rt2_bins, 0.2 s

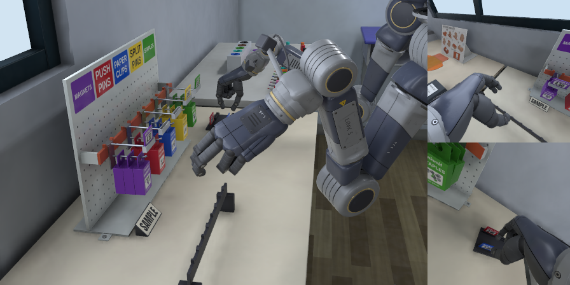R 577 -339 875, 10 -2 -100, 98 -17 10, 9, tips 15 30 124, 15 64 126, 6 44 74, -10 41 66, -21 39 60. L 452 369 1033, 45 -35 -82, -62 -79 0, 59, tips 15 -10 124, 24 -84 125, 6 -84 126, -10 -40 66, -22 -39 59. Base. Camera 283 1089 1388, 22 -89 -40, -97 -22 -3

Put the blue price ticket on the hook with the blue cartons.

0 127 128 112 128 128 128 240 128 130 128 128 125 128 128 128 128 128 128 128 128 128 128 128 128 128 128 128 128 99 128 128 128 128 128 128 128 128 128 128 128 128 128 128 128 128 128 128
